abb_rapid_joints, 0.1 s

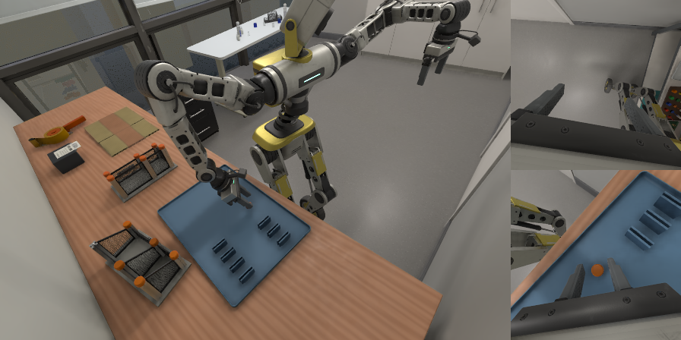R joints -9 127 -69 133 -143 -20 4, 165 -360 865, 23 44 -87, 88 -47 0, 42. L joints 39 103 -24 116 106 -99 21, 300 431 1069, 0 0 -100, 0 -100 0, 110. Torso joints 417. Base. Camera 676 -583 1551, -63 34 -70, 58 80 -13
T_ROB_R: MoveAbsJ [-9.4,127.1,-69.3,133.2,-143.2,-20.5,4.1], vmax, fine, tool0;
T_ROB_R: g_MoveTo 42.1;
T_ROB_L: MoveAbsJ [39.0,102.5,-24.2,116.4,105.7,-99.2,21.2], vmax, fine, tool0;
T_ROB_L: g_MoveTo 110.0;
Set_torso [417.0];
Set_base [0.0,0.0,0.0];

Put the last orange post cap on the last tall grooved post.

T_ROB_R: MoveAbsJ [-11.7,123.9,-68.2,131.5,-139.0,-19.5,-0.6], vmax, fine, tool0;
Set_base [0.0,-0.1,0.0];
